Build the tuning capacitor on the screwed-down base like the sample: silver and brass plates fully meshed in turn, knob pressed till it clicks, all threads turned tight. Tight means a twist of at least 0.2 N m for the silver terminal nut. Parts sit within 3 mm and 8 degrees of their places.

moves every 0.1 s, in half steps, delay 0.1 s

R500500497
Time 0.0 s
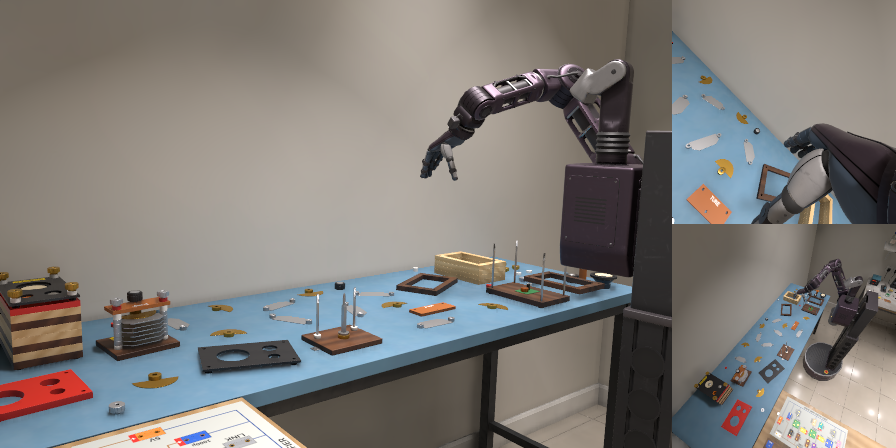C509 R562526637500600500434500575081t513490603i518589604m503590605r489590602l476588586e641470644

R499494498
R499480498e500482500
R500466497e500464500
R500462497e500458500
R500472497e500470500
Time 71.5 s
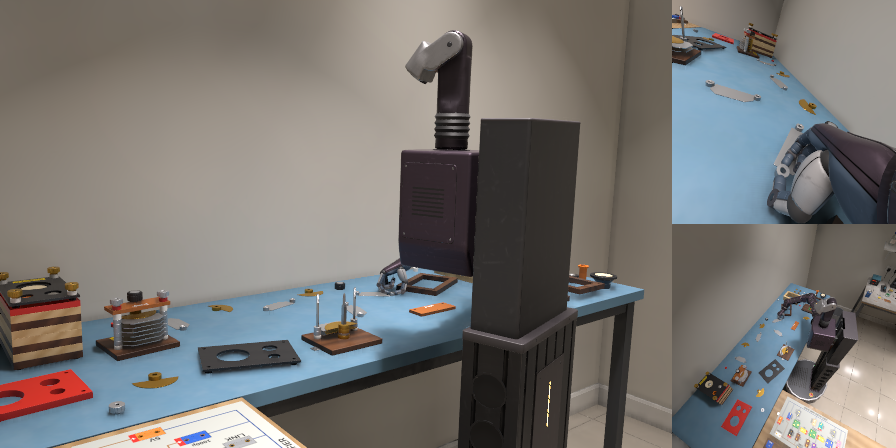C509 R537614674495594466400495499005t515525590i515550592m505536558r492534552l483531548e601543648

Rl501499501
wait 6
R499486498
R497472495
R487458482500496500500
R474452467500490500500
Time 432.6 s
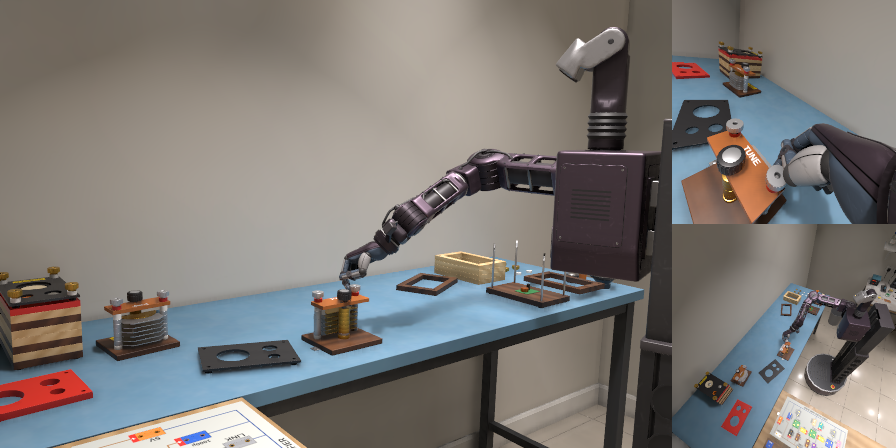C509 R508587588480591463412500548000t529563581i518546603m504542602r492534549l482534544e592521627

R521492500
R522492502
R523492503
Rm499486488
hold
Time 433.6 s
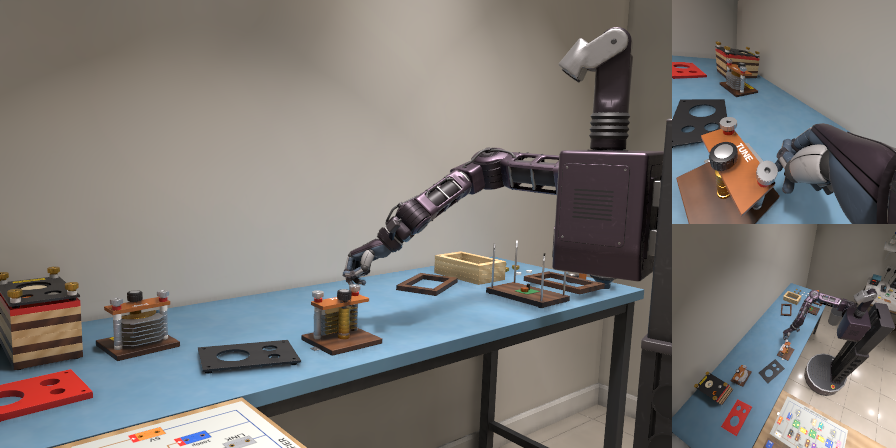C509 R510586591479591464412499548000t528564580i518546603m503527589r492534549l482534544e593521628

hold
hold
hold
hold
hold
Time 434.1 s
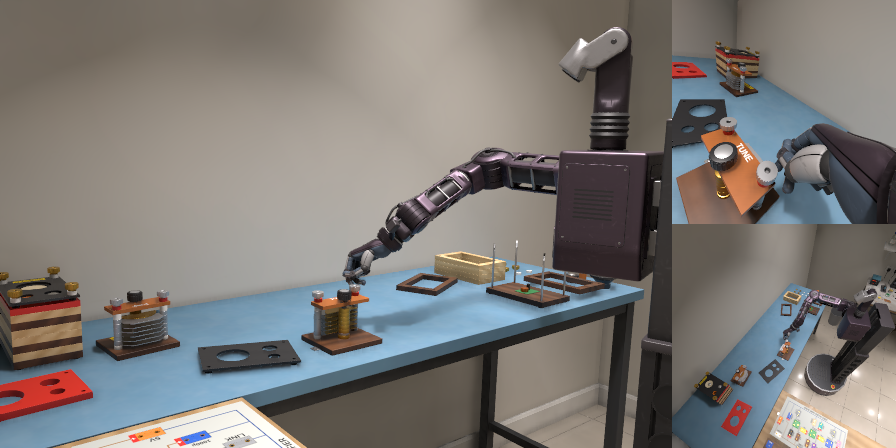C509 R510586591479591464412499548000t528564580i518546603m503527589r492534549l482534544e593521628

hold
hold
hold
hold
hold
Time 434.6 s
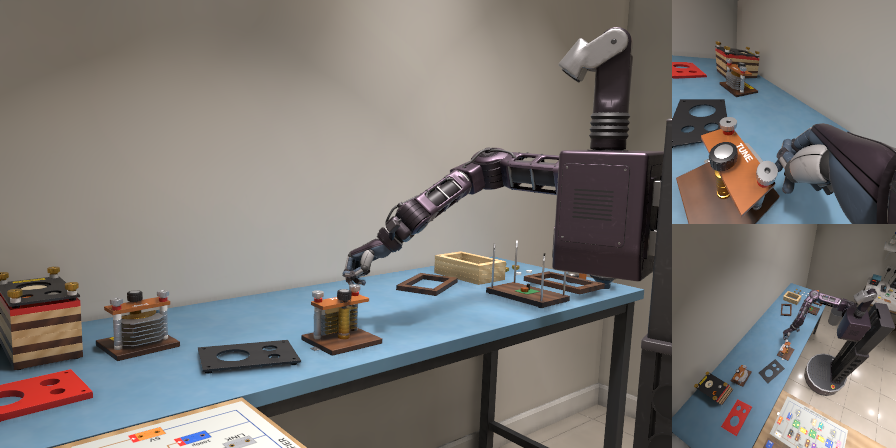C509 R510586591479591464412499548000t528564580i518546603m503527589r492534549l482534544e593521628

hold
hold
hold
hold
hold
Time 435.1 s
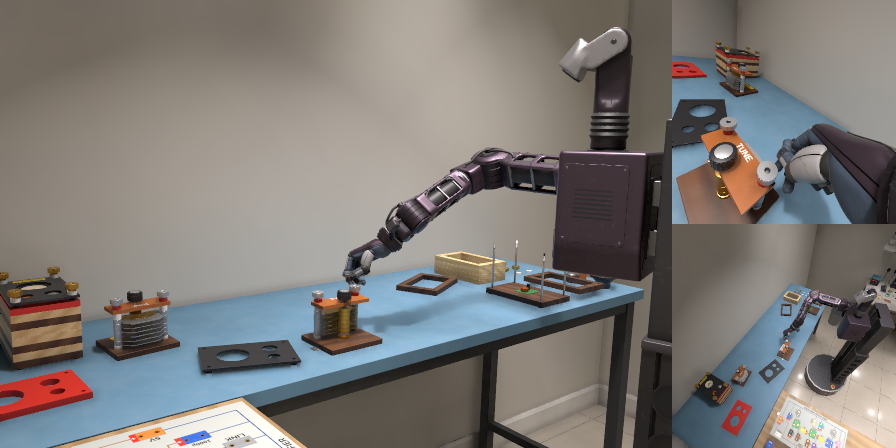C509 R510586591479591464412499548000t528564580i518546603m503527589r492534549l482534544e593521628

hold
hold
hold
hold
R500500491
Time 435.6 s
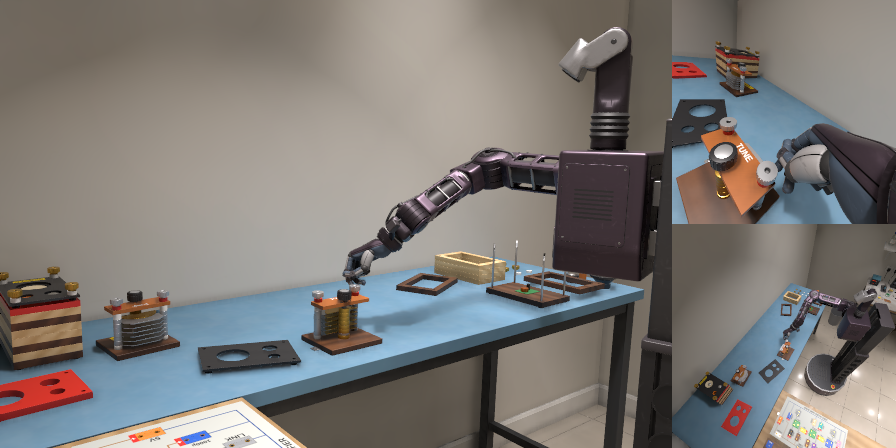C509 R510586591479591464412499548000t528564580i518546603m503527589r492534549l482534544e593521628

R495498498
R495486498
R497474495502498499500
R500472488510500494500
R500478484523502487500
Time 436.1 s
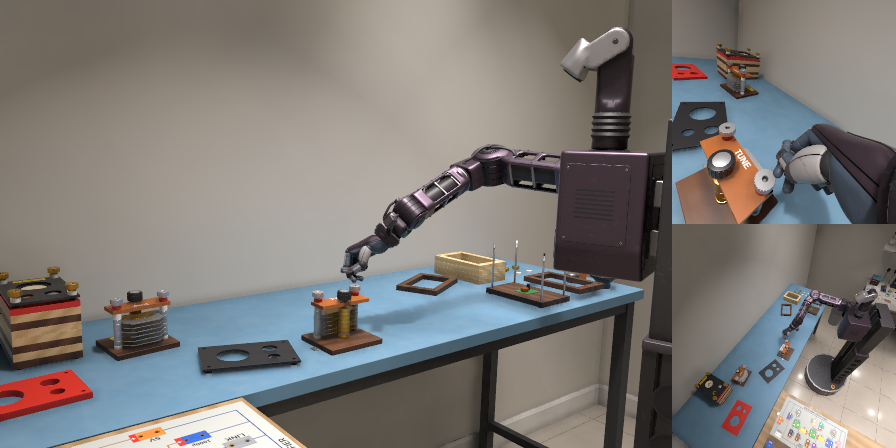C509 R509582591481592466412500548000t528562580i517535597m503527589r492534549l482534544e592517626

R497482474537504479500e458464450
R497480470544506473500
R498482471539506476500
R499484478531504482500
hold
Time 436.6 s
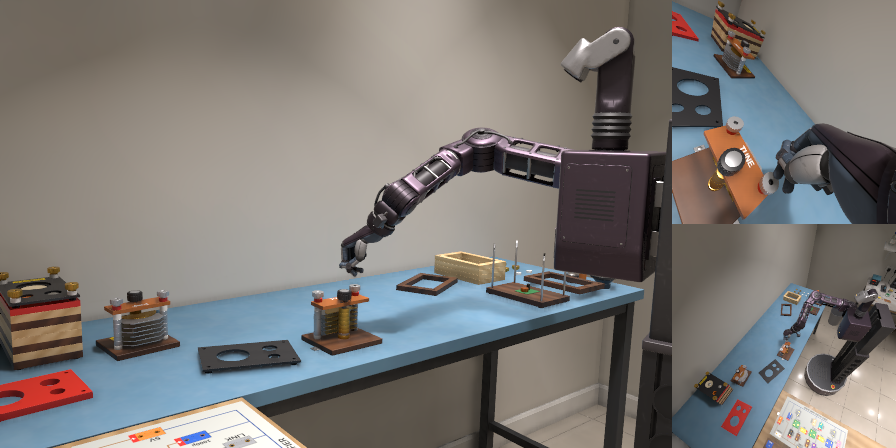C509 R509578586499600497414500552000t528562580i517535597m503527589r492534549l482534544e581508612

R503496496505500497500
hold
hold
R501500497t496503501i500499502m501505503
Rt487483518i501521508m500518514
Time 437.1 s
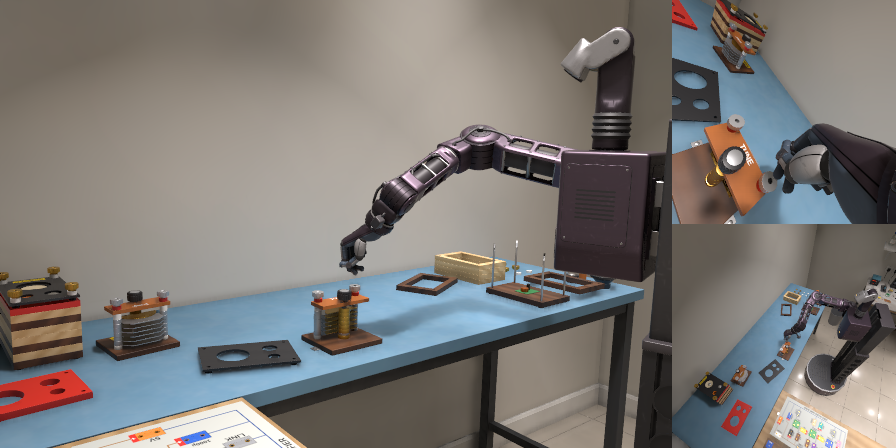C509 R509578586500600500414500552000t528562581i517536598m504527590r492534549l482534544e580508611

Rt485467522i500520507m500517512
Rt486461520i500519505m500517509
Rt487462516i501520504m500516504
Rt491469506i501519501m500516503
Ri501516499m499517502
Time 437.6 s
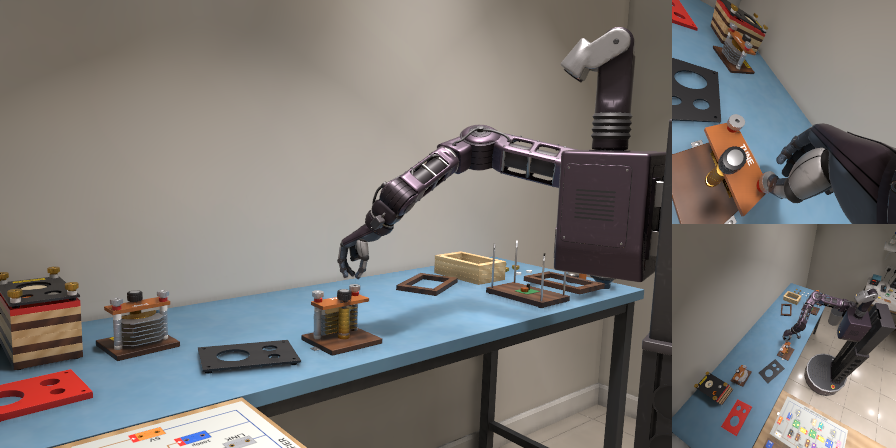C509 R509578586500600500414500552025t514522605i517564606m504554604r492534549l482534544e580508611

hold
Ri500505500
hold
hold
hold
R501514497
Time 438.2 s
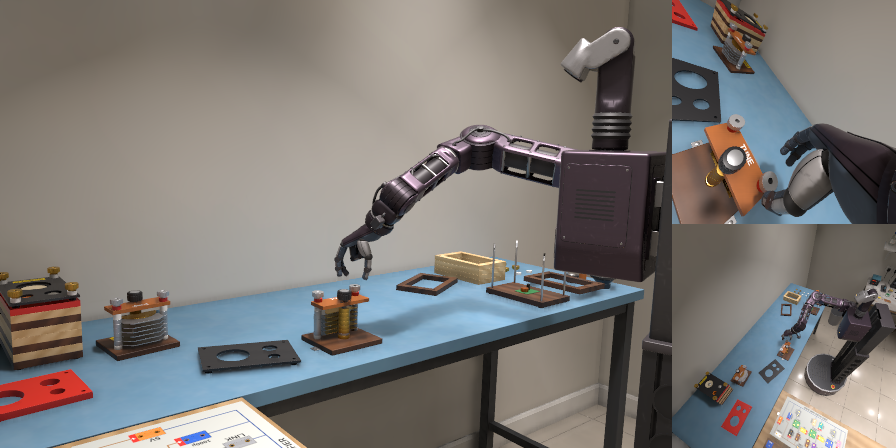C509 R509578586500600499414500552045t513512604i518574606m503565605r492534549l482534544e580508611

R501528497
R501534497
R499530498e496534505
R501520497e497534506
Re500514504
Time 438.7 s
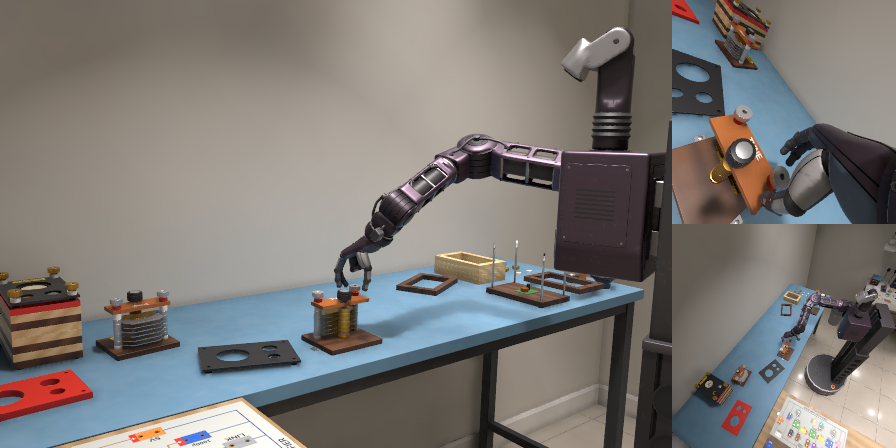C509 R509585585500600499414501552045t513512604i518574606m503565605r492534549l482534544e579515611

hold
hold
Rt500509500m500493500
Rt500521500m500488502
Rm500488502
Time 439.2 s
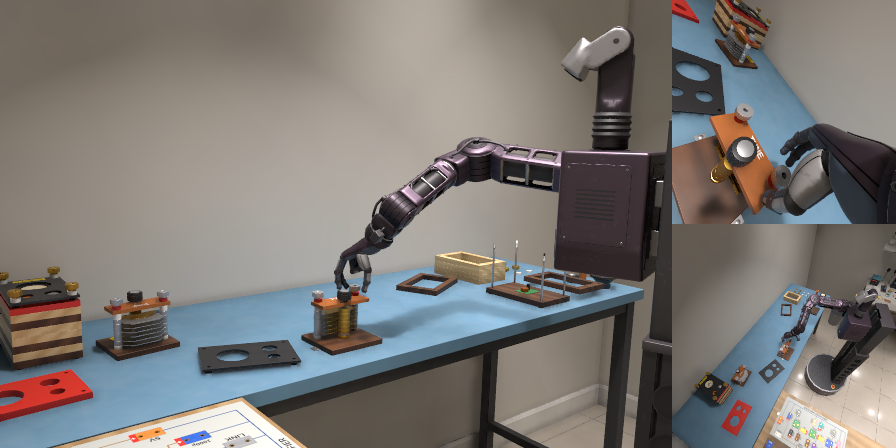C509 R509585586500600499414500552035t513519605i518574606m503560606r492534549l482534544e579515611

Rm500487500
Rt500514498m501484497
Rt500520495m501483496
Rt501528491m501483495
Rt501534486
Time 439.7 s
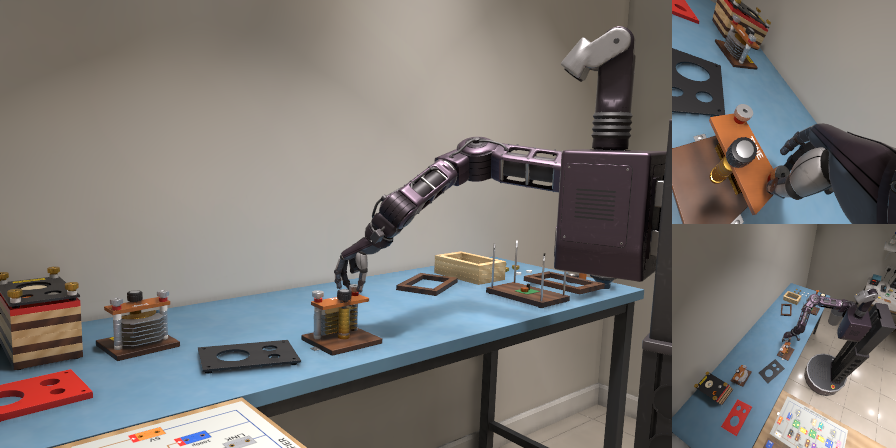C509 R509585585500600500414500552026t513526606i518574606m502555609r492534549l482534544e579515611

Rt500534486
Rt499533485
hold
hold
hold
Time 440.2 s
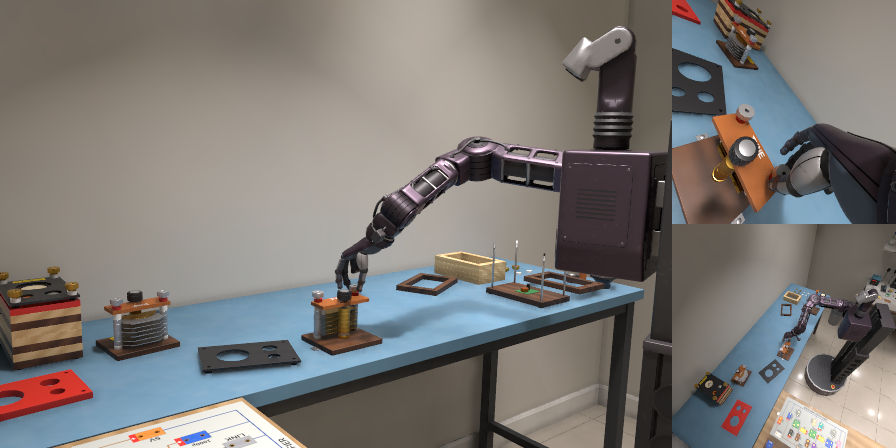C509 R509585585500600500414500551024t512529606i518574606m501557610r492534549l482534544e579515611

hold
hold
Rt501508497
Rt506526487
hold
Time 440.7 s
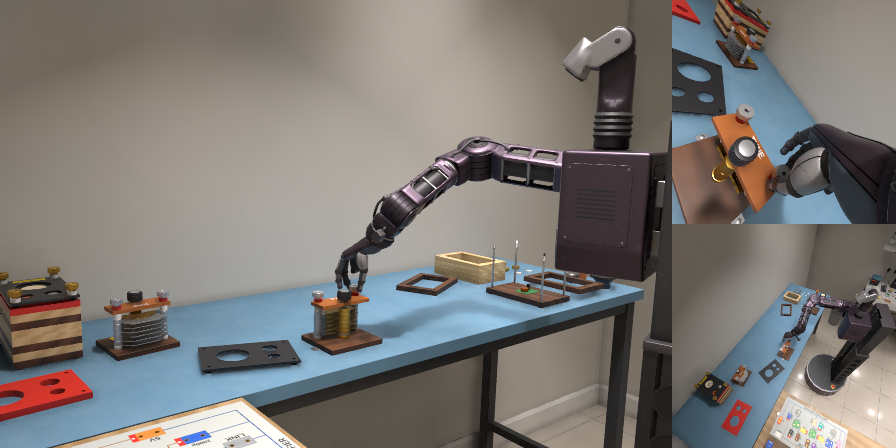C509 R509585585500600500414500551026t513526606i518574606m502555610r492534549l482534544e579515611

Rt504528487m502485495
Rt502526488
Rt500525488m502484494
Rt499525488
hold
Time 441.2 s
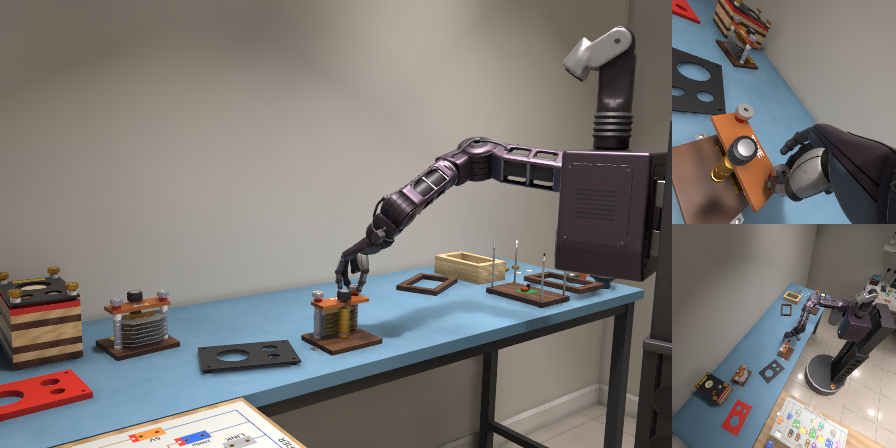C509 R509585585500600500414500551025t514528605i518574606m502556610r492534549l482534544e579515611

hold
hold
hold
hold
hold
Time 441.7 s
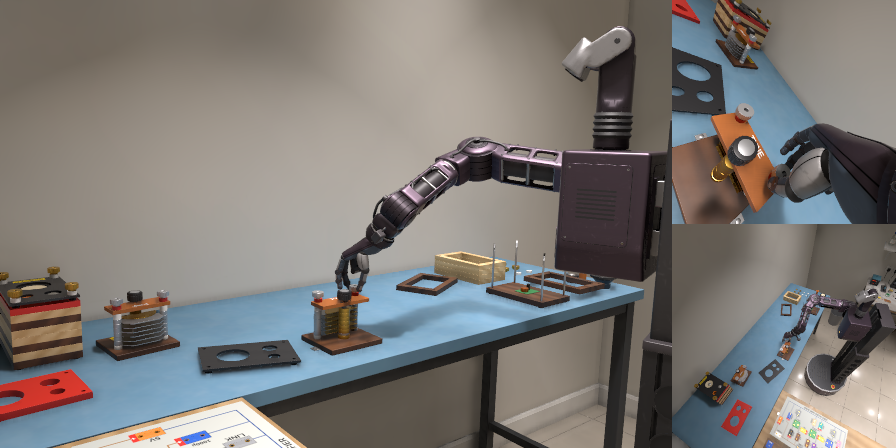C509 R509585585500600500414500551025t514528605i518574606m502557610r492534549l482534544e579515611

hold
hold
hold
hold
hold
